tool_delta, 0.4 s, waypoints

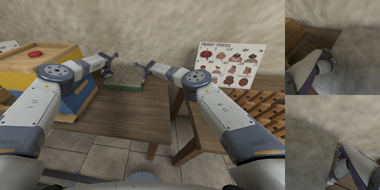R 9 488 684, -27 95 14, 17 -10 98, 71, tips 10 -12 122, 13 105 124, 6 43 74, -10 40 66, -22 39 60. L -250 477 669, 28 96 4, 70 -18 -69, 0, tips 33 -78 94, 26 -118 117, 5 -40 64, -10 -37 59, -22 -38 54. Base. Head 0 46. Camera 522, 0 72 70, 100 0 0

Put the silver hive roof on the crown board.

R521492504501503498499t509500501i502501500m500500500r500500500l500500500 L517527511496499504500t500500500i503510505m500501501r500500500l500500500 B500500500
